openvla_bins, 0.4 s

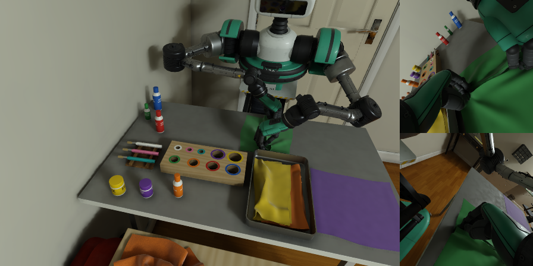R 301 -57 1077, -1 79 62, 96 19 -23, 0, tips 14 55 120, 22 52 125, 4 53 125, -12 49 122, -28 51 110. L 251 42 948, -1 79 61, 96 19 -23, 0, tips 15 -47 121, 25 -54 125, 4 -56 125, -13 -51 121, -28 -53 110. Base. Camera 630, 1 -79 -61

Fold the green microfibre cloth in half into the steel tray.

128 128 128 128 128 128 0 129 140 124 128 120 126 128 124 127 128 128 128 128 128 128 128 127 128 128 128 128 0 128 128 128 128 128 128 128 128 128 128 128 128 128 128 128 128 128 128
